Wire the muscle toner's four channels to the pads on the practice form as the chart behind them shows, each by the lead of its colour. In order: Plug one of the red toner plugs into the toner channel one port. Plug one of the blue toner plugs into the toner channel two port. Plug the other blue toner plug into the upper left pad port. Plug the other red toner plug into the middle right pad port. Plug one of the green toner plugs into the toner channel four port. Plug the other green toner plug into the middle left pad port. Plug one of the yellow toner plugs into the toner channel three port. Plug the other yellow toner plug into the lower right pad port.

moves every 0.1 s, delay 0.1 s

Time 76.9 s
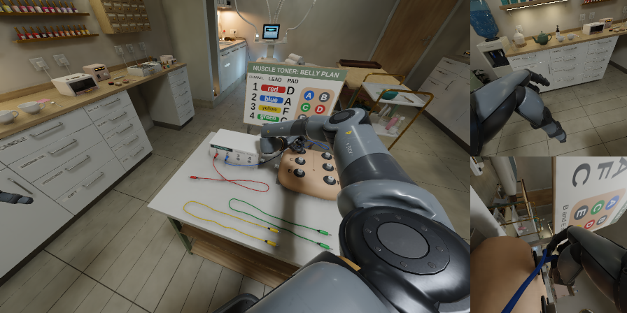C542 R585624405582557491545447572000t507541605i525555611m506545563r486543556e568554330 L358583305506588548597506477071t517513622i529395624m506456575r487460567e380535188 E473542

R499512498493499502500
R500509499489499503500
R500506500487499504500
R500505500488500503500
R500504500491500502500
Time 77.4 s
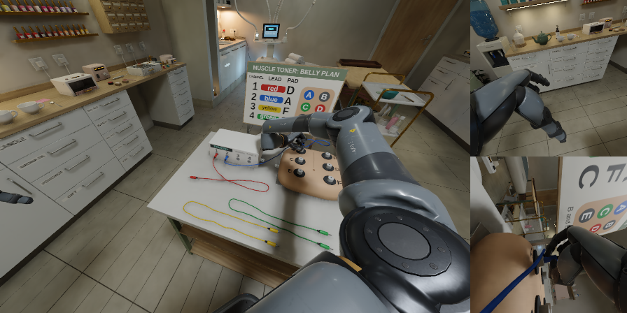C542 R585624405579559484546458578000t508540606i525555612m506545563r486543556e569552329 L358583304506588548597506477071t517513622i529395624m506456575r487460567e380535187 E473542

R500504499
L500500501
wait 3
R500502499t511515491i498477482
R500501498t509513492i498479484
R500500498t508508495i499485489m500499503r500499502
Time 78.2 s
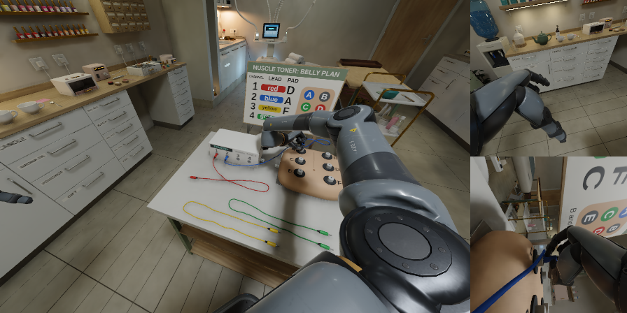C542 R585624405579559481547463580000t509540606i525555612m506545563r486543556e569552329 L358583304506588547597506477071t517513622i529395624m506456575r487460567e380535187 E473542

Rt505498500i500499495m500498507r500499505
Rt508491502i501508497m500499507r500498509
Rt507490503i501510498m500499508r500499509
R500500500t505491502i501509499m500501506r500500508
Rt502496500i500504500r500500503
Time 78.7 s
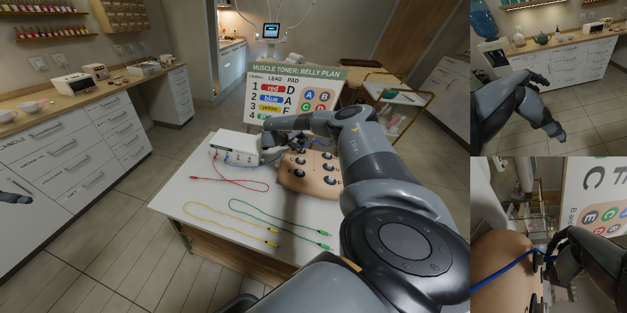C542 R585624404579559481547464581004t516532608i525561609m506543571r487540564e569551328 L358583304506588547597506477071t517513622i529395624m506456575r487460567e380535187 E473542

Rt501500499
Rt500501499i500499500m500500501
Rr500500499
hold
hold
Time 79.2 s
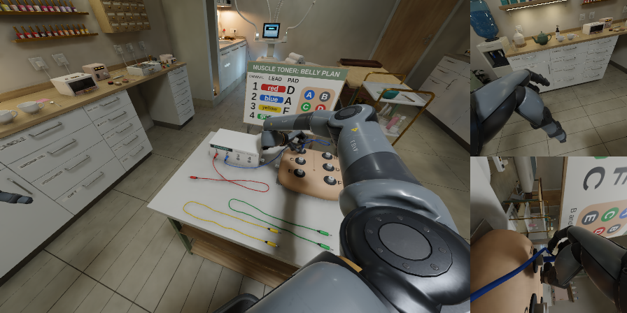C542 R585624404579559481547464581009t517529608i526565608m506544575r487541567e569551328 L358583304506588547597506477071t517513622i529395624m506456575r487460567e380535187 E473542

R496496501500499502500
R491491503501499505500
R486481504503498509500
R484473503504496513500
R482472499504495516500
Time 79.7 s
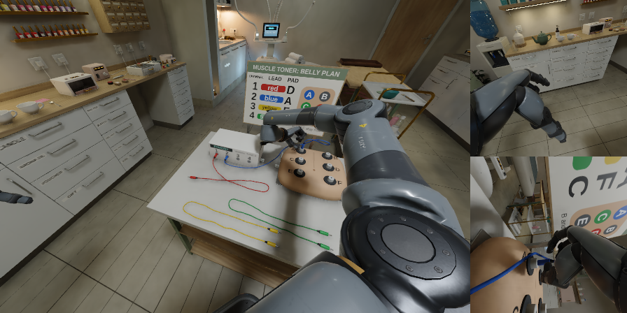C542 R580618405573566484548466581009t517529607i526565608m506544575r487541567e571548327 L358583304506588547597506477071t517513622i529395624m506456575r487460567e380535187 E473542

R482475494504495517500
R479479492505496517500
R476481491505496517500
R473483490504495517500
R472484489504495517500
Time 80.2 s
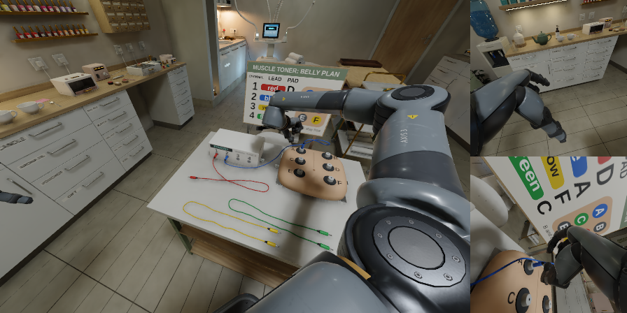C542 R568607403550586497549474583009t517529607i526565608m506544575r487541567e583538319 L358583304506588547597506477071t517513622i529395624m506456575r487460567e379535187 E473542

R471485488505495517500
R471485489504495517500
R471485489504496518500
R472485489504496518500
R472485489504495517500
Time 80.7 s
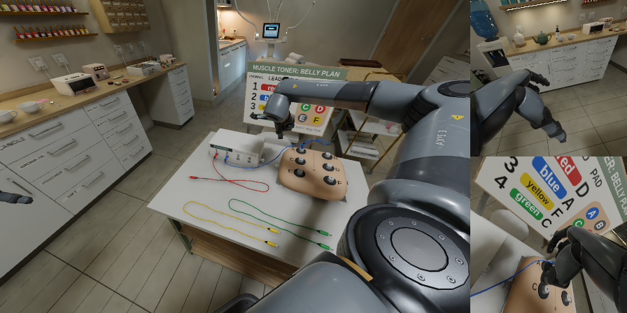C542 R551599397520598509548482586009t517529607i526565608m506544575r487541567e592533311 L358583304506588547597506477071t517513622i529395624m506456575r487460567e380535187 E473542

R472485489505495517500
R471486489505495518500
R471486489504495518500
R472486489504495517500
R472486489505495517500
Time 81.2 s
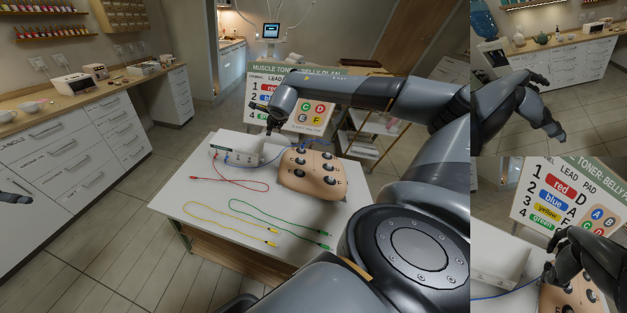C542 R535591391487598518544490589009t517529607i526565608m506544575r487541567e597531304 L358583304506588547597506477071t517513622i529395624m506456575r487460567e379535187 E473542

R472487489505495517500
R474488490504496516500
R480491492503496513500
R487494495502497509500
R493496498
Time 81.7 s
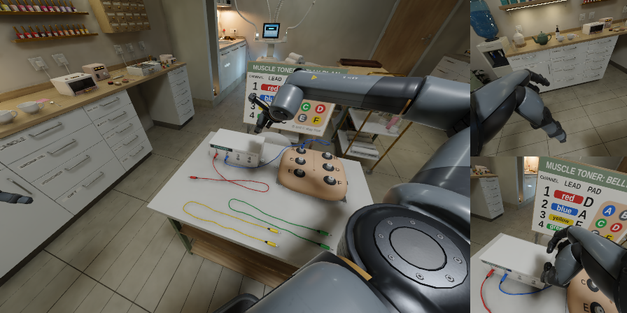C542 R521584387460589523539494592009t517529607i526565608m506544575r487541567e601530299 L358583304506588547597506477071t517513622i529395624m506456575r487460567e380535187 E473542

hold
hold
R500500500
R499501500t500499500
R494503499t500502499i500498499m500500498r500500499
R487507497499501500500t500499500i500500501m500500499r500499500
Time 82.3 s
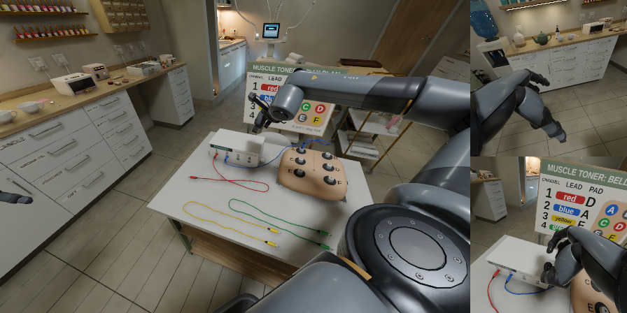C542 R519584386458588523539494592009t517528607i526564608m506544575r487541567e601530299 L358583304506588547597506477071t517513622i529395624m506456575r487460567e379535187 E473542

R475513495498501499500t500502500i500498500m500500499r500500499
R464519493497501498500t500499501i500500501m500500501r500500501e477502529
R456523492496501498500
R452524492496501498500i500501500
R451527491496502498500
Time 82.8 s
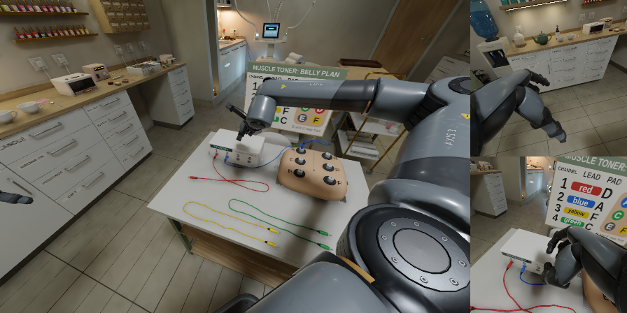C542 R502593383460590519540498591008t517529608i525563609m506544575r487540567e592532311 L358584304506588547597506477071t517513622i529395624m506456575r487460567e380535187 E473542

R452525491497502498500
R452525490497501498500
R452525490496501498500e453511524
R452525491496502498500
R452525491496502498500
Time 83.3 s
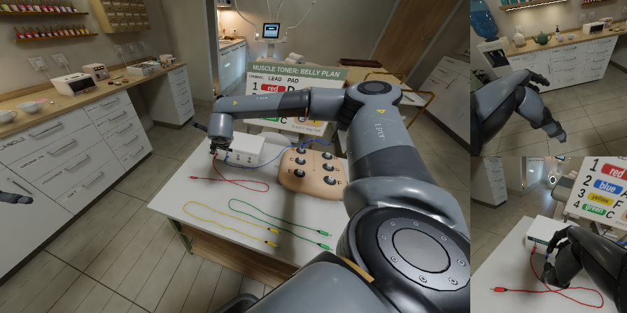C542 R476607378464592513543503590009t517528608i526564609m506544575r487540567e568538327 L358583304506588547597506477071t517513622i529395624m506456575r487460567e379534187 E473542

R454529491496501498500
R458533492496501499500
R469540493496502499500
R480547495496502498500
R491547498497501498500
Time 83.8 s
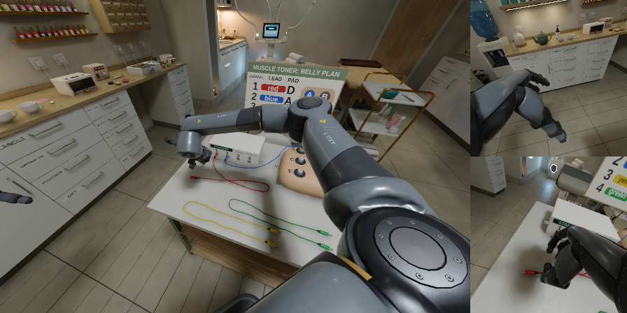C542 R455625374468595507546509588009t517528608i526564609m506544575r487540567e544548333 L358583304506588547597506477071t517513622i529395624m506456575r487460567e380535187 E473542

R498541500498500499500
R502530500499500500500
R502519500
R501510500
hold
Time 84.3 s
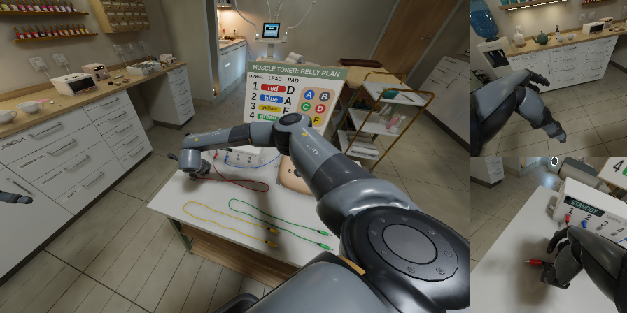C542 R454643373470595504547511588009t517528608i526564609m506544575r487540567e536558333 L358583304506588547597506477071t517513622i529395624m506456575r487460567e379535187 E473542

hold
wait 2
R496505500
R492510500500501500500
R491513499
R494512500
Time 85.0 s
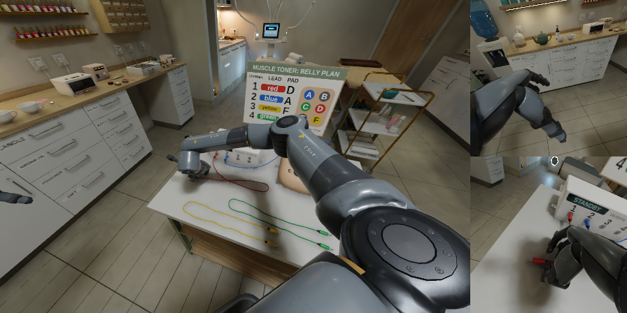C542 R452645373470595504547511587009t517528608i526564609m506544575r487540567e534560332 L358583304506588547597506477071t517513622i529395624m506456575r487460567e379535187 E473542

R497511500
R499509500
R500507499
Rt500503500i500499502
Rt500505500i500497501
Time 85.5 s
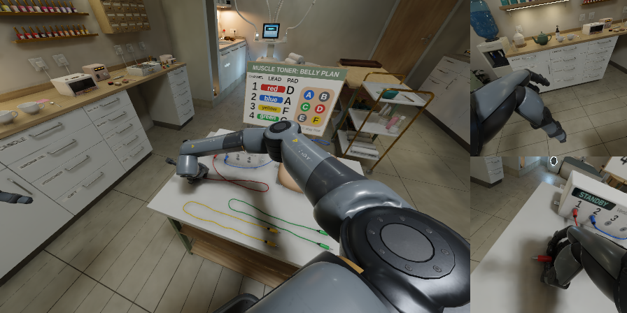C542 R450649374469595505548510587009t517528608i525563608m506544575r487540567e531563332 L358583304506588548597506477071t517513622i529395624m506456575r487460567e379535187 E473542

hold
Ri500497501
Ri500497501
Rt500502500i500497501
Ri500497501
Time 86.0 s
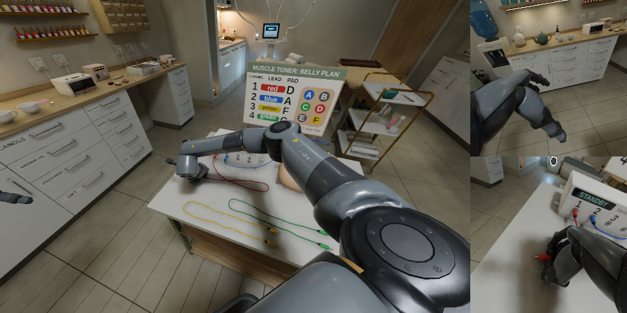C542 R450649374470595505548510587002t518533607i525560608m506544575r487540567e531563332 L358583304506588548597506477071t517513622i529395624m506456575r487460567e379535187 E473542

Rt499498500i500502501
Rt500501499i500499500m500500499r500500499
Rt500505498i500496499m500500497r500500497
Rt501507498i500494499
Rm500500497r500500497
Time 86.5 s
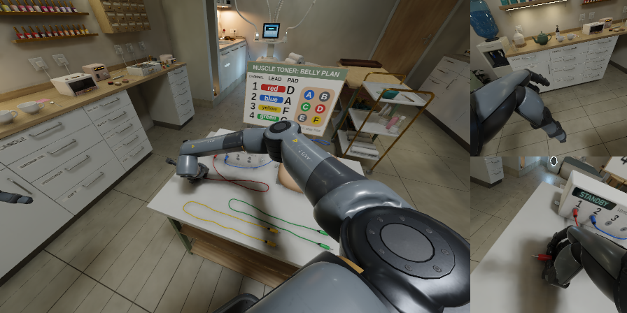C542 R450649374470595505548510587000t518534606i525557607m506544573r487540565e531563332 L358583304506588547597506477071t517513622i529395624m506456575r487460567e379535187 E473542

Rm500500497r500500497
Rm500500497r500500497
Rt501506498m500500497r500500497
R500504498t501508498i500494498m500500497r500500497
R500499498t501509497i499492497m500500497
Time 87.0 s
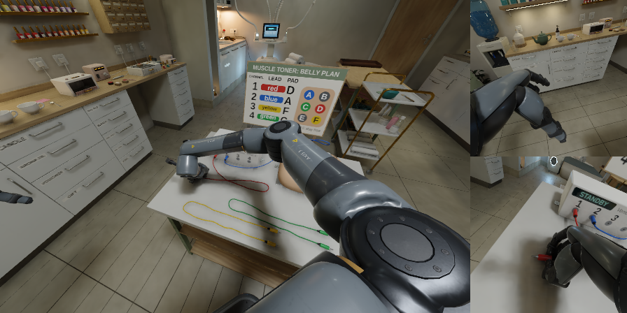C542 R450649374470595505548510587000t518534606i525557607m506544568r487540561e531563332 L358583304506588548597506477071t517513622i529395624m506456575r487460567e379535187 E473542

R500492499m500500497r500501497
R500482500499500499500t501510496i499491496m500500497
R500473500499500497500t501507497i499494497r500501498
R500466500499501495500t502504499i500496499m500501498r500501499
R500461501499501494500t502504499r500501499
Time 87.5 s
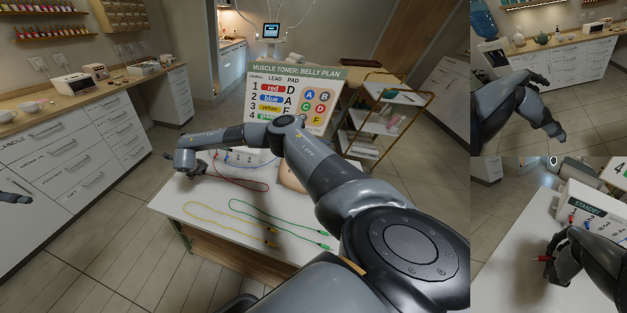C542 R450640373473596504548510587000t516535607i525557608m506544564r487542557e532559332 L358583304506588547597506477071t517513622i529395624m506456575r487460567e379535187 E473542

R502454501498501491500i500495498r500501499
R506451500498501489500t501506497
R519455500497501487500t502507497i500493496
R534465500497502486500t502509496
R545479500497502487500i499492495
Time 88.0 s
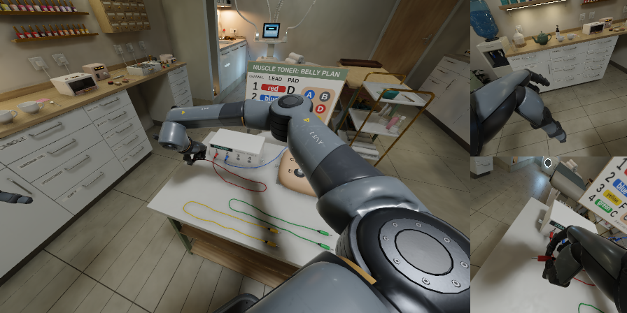C542 R457617373491600501551504586000t517535607i525556609m506545563r486543556e532547332 L358583304506588547597506477071t517513622i529395624m506456575r487460567e380535187 E473542

R552491500497501488500t502510495i499491494
R554498500498501489500
R555500500498502489500t502511495i499490494
R553499499497501489500t503511495
R554500499497501489500
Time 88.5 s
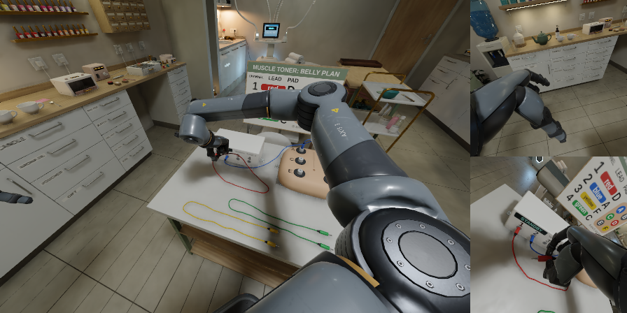C542 R484613373511599497554497584000t516536607i525556608m506545563r486543556e547540332 L358583304506588547597506477071t517513622i529395624m506456575r487460567e380535187 E473542

R554500500498501490500
R554500500498502490500
R553499499498502489500
R553500499498501489500
R552500499498501490500
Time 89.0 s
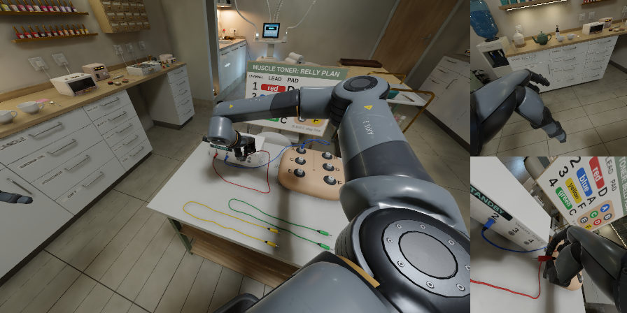C542 R513612372529595493554489583000t516536607i525556608m506545563r486543556e563536329 L358583304506588547597506477071t517513622i529395624m506456575r487460567e379535187 E473542

R553499499498501490500
R553499499497501490500
R554500500498502490500
R553500500498502489500
R552500500498501489500
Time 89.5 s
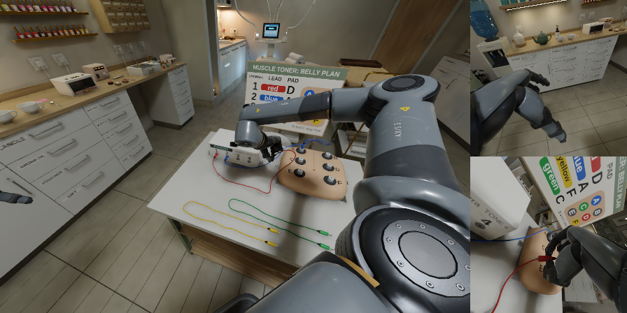C542 R543612372546588489554483582000t516536607i525556609m506545563r486543556e578534322 L358583304506588547597506477071t517513622i529395624m506456575r487460567e380535187 E473542

R553500499498501490500
R553500499498501490500
R553499499498501490500
R553499500498501490500e517497484
R553499500498501490500
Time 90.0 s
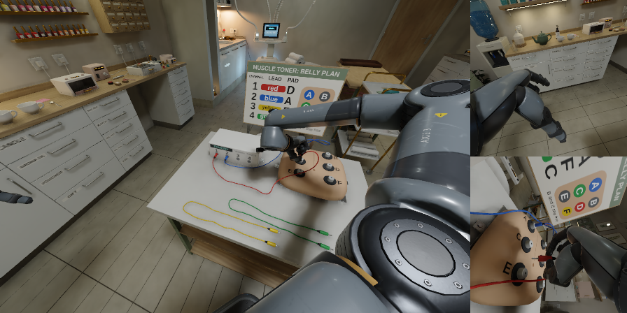C542 R572612372561578484552476582000t516536607i525556609m506545563r486543556e590534313 L358583304506588547597506477071t517513622i529395624m506456575r487460567e379535187 E473542

R553498500498501489500
R553497499498501489500
R552497499499501490500
R548500499499501490500t503509496i499491495
R541504500499501491500t503508497i499492496
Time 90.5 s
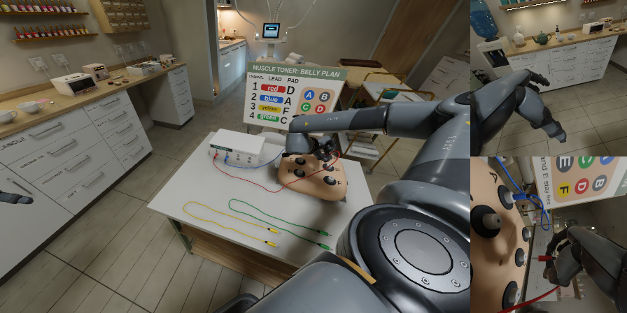C542 R601611371574564480549470582000t516536607i525556609m506545563r486543556e598534304 L358584304506588547597506477071t517513622i529395624m506456575r487460567e379535187 E473542

R525510500499501495500t503507497i500493497
R511512500t503505498i500495498
R503508500500500499500t502505498
hold
hold
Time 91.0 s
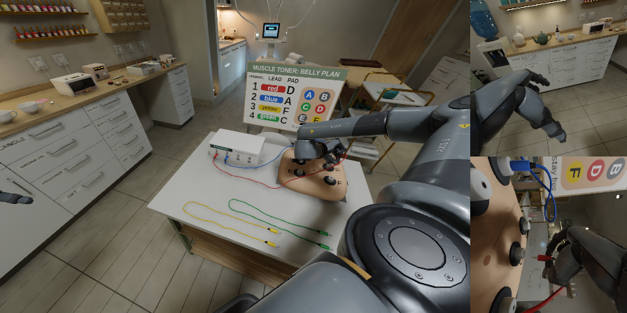C542 R611615371578559478547467582000t517535608i525557609m506545563r486543556e599535304 L358584304506588547597506477071t517513622i529395624m506456575r487460567e380535187 E473542

hold
hold
hold
R500503502
R500507505
R500509505
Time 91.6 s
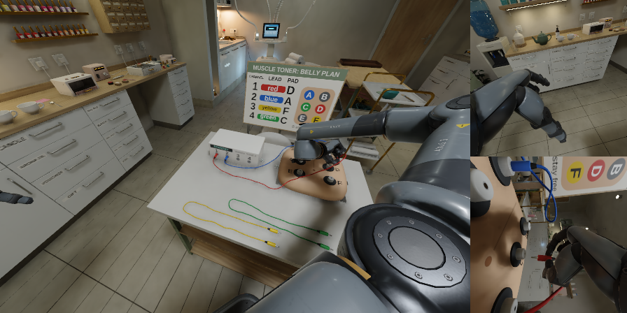C542 R610615372578559478547467582000t517535608i525557609m506545563r486543556e598535305 L358584304506588547597506477071t517513622i529395624m506456575r487460567e380535187 E473542

R500508504
R500506502
R500504500
R498502500
R495500501
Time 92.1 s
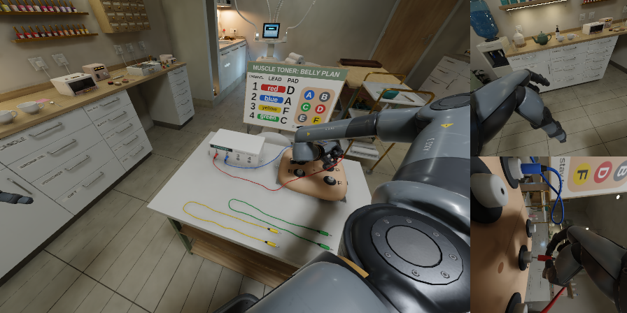C542 R610619373578559478547467582000t517535608i525557609m506545563r486543556e596537308 L358584304506588547597506477071t517513622i529395624m506456575r487460567e380535187 E473542

R493500502
R493500503
R496500502
hold
hold
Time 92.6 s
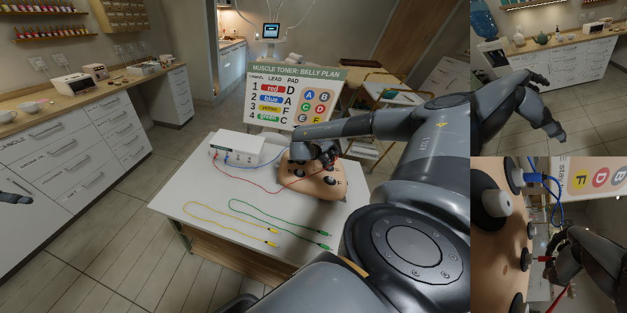C542 R608619374578559478547467582000t516535608i525557609m506545563r486543556e595537309 L358584304506588547597506477071t517513622i529395624m506456575r487460567e380535187 E473542

hold
hold
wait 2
R499500501
hold
hold
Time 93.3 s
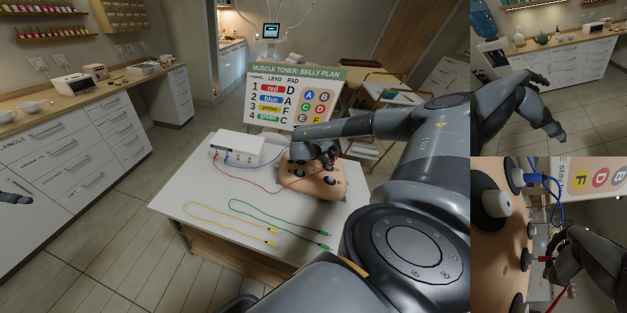C542 R608619374578559478547467582000t516535608i525557609m506545563r486543556e595537309 L358584304506588547597506477071t517513622i529395624m506456575r487460567e379535187 E473542

hold
R499503501502500500500t502509496i499492495m500500501r500500501
R498505501505500499500t502511495i499490494
R498508500507499498500t503512494i499488493
R499510499508499498500t504514493i499486492e493504508
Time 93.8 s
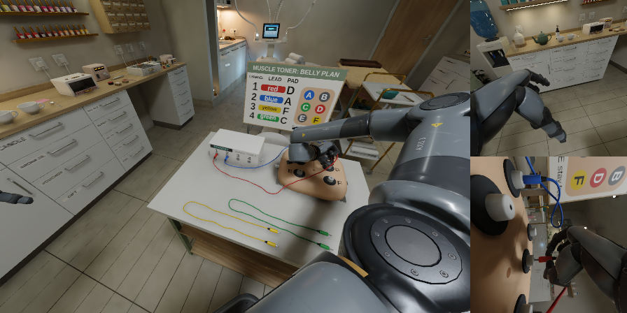C542 R607620375579559481547463580000t515536608i525557609m506545564r486543557e594538310 L358584304506588547597506477071t517513622i529395624m506456575r487460567e380535187 E473542

R500512498507500498500t506516492i499484490m500500499
R500513498506500498500t507518490i499482488
R500514499505500499500t508519489i499480486r500500499
R501515499504500499500t508520488i498478484
R501514498
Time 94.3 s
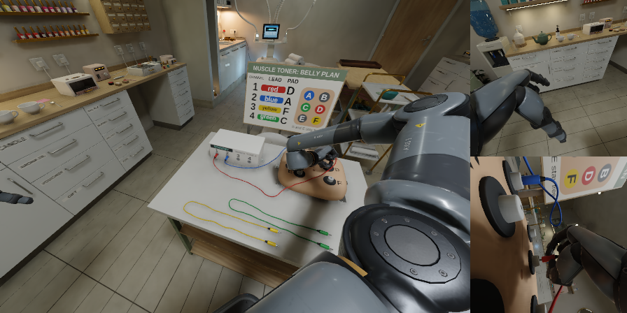C542 R607622375581558489545451574000t511539606i525557610m506545563r486543556e592539314 L358584305506588548597506477071t517513622i529395624m506456575r487460567e380535188 E473542

R500512498
R500509498496499501500
R500506499494499502500
R500503500490500503500
R499500501488500503500
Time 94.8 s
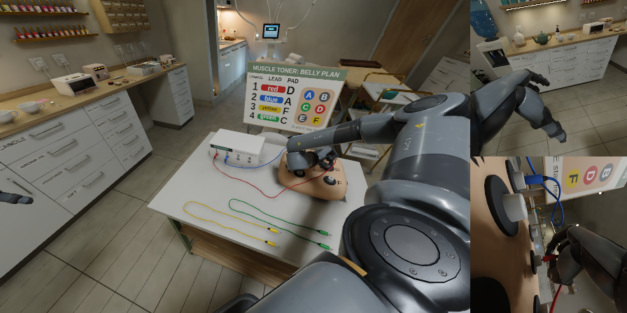C542 R607623375580558488546453576000t510540606i525557610m506546563r486543556e592540313 L358584304506588548597506477071t517513622i529395624m506456575r487460567e380535187 E473542

R499499501489500503500
R499498501493499502500
R498498500496499501500t510519488i498477483
hold
R498499500
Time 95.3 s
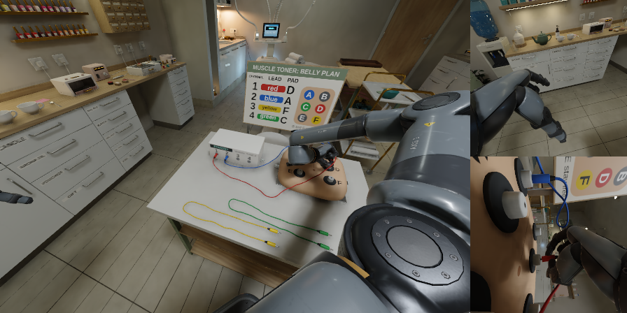C542 R607622374578559480547465581000t511540607i525557610m506545563r486543556e593538311 L358583304506588547597506477071t517513622i529395624m506456575r487460567e379535187 E473542

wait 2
Rt509518489i498479485m500500501r500500501
R498500500t507507495i499489492m500499505r500499505
R499498500t504495499i500502497m500499510r500500507
R501497500t505490501i501507499m500500508r500498508
R503495500t504490501i501508499m500501508r500498508
R504493500t504491501m500500504
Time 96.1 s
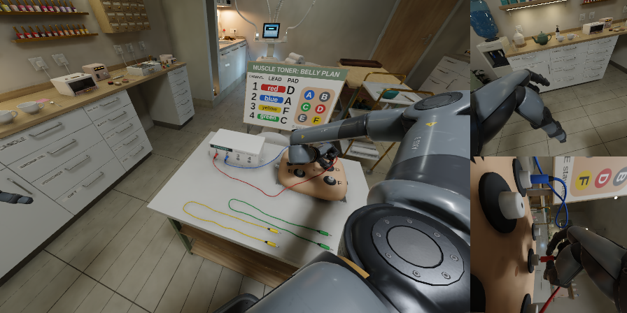C542 R608622375578559480547465582003t516533607i525561609m506544572r487541564e593538311 L358583304506588547597506477071t517513622i529395624m506456575r487460567e380535187 E473542

R505492500500501500500t501497500i500502500r500500502
R505492500m500500502
R505493500t499502500i500499500m500500501
R504495500
hold
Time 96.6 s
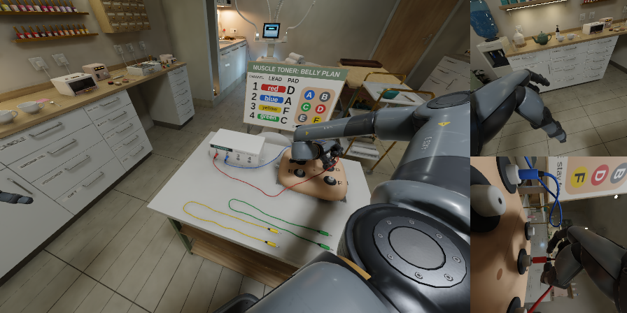C542 R610618375578559479547466581009t517528607i526564609m506544575r487541567e595536308 L358584304506588547597506477071t517513622i529395624m506456575r487460567e380535187 E473542

hold
R500500500t500501500i500498500
Rt500503500i499495500m500500499
hold
Rt500503500i499495500
Rt500502500i499495500
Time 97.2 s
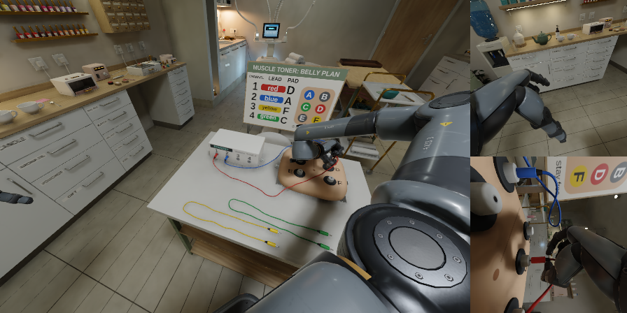C542 R610617375578559479547466581004t517531608i525559609m506544574r487541567e596536308 L358583304506588547597506477071t517513622i529395624m506456575r487460567e380535187 E473542

Rt501500500i499495500
Rt500498500i499495500
Ri499495500
Rt500498500i500495500
Ri499495499
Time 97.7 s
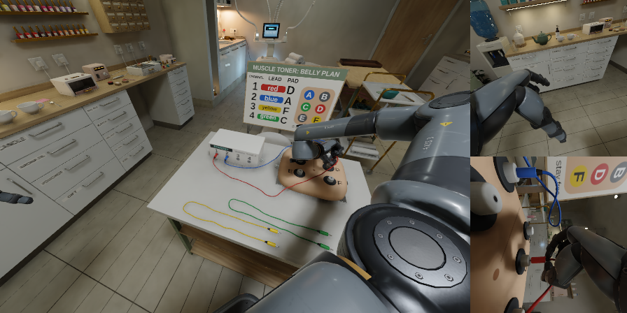C542 R610617375578559479547466581001t517530608i524552609m506544574r487541567e596536308 L358583304506588547597506477071t517513622i529395624m506456575r487460567e380535187 E473542

Rt500502500i500499500
Rt501509497i500495496m500500499r500500498
Rt502515494i499490493m500500497r500500497
Rt503518492i499487490
R500500500i499487491m500500497r500500497
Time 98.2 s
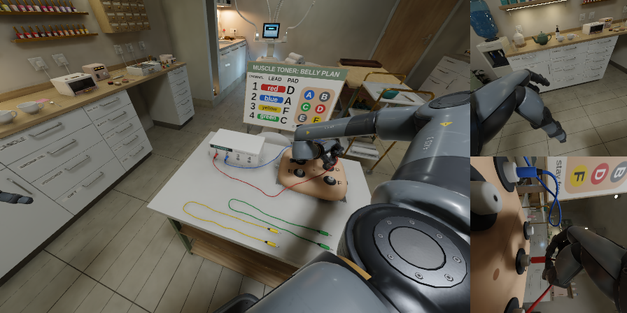C542 R610617375578559479547466581000t517534607i524548608m506544572r487541565e596536308 L358583304506588547597506477071t517513622i529395624m506456575r487460567e379535187 E473542

R500502500m500500497r500500497
R499504500t504513495m500500497r500500497
R499506500t504511496i499490494m500500497r500500497
R498509500t504510496i499489492m500500497r500500497
R498510500t504511495i499488491m500500497
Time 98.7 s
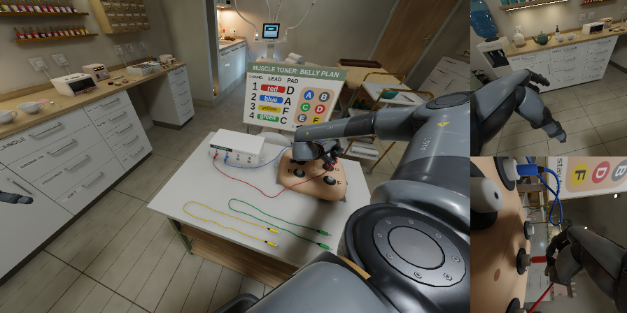C542 R611618375578559480547465581000t515541605i524546607m506544568r487541560e595537309 L358583304506588548597506477071t517513622i529395624m506456575r487460567e380535187 E473542

R498511500m500500497r500501497
R499509500t505511494m500501498
R498506499 L499500500
R497505498r500501499
R495505498
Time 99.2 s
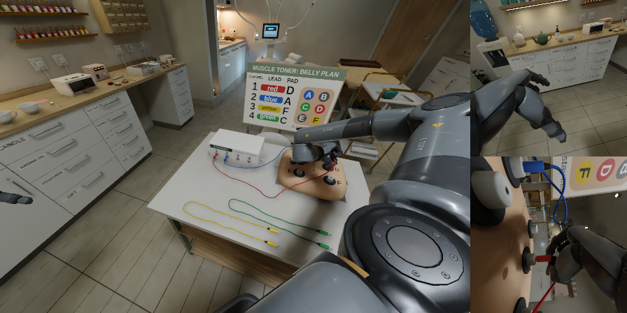C542 R611621375578559480548465581000t514543605i524546607m506546563r487542557e595537310 L358583304506588548597506477071t517513622i529395624m506456575r487460567e380535187 E473542

R494504500
Rr500501500 L500500502
R494504502
R495504503
R496504503
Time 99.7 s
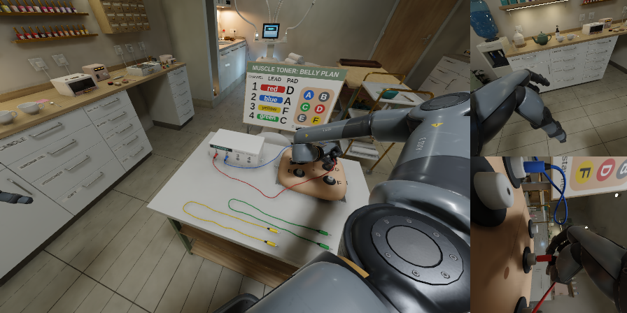C542 R611621375578559479548465581000t514543605i524546608m506546563r486543556e594537310 L358583305506588548597506477071t517513622i529395624m506456575r487460567e379535187 E473542

R498503502
R497501502
R496499501 L500501501
R496496501
R495494501
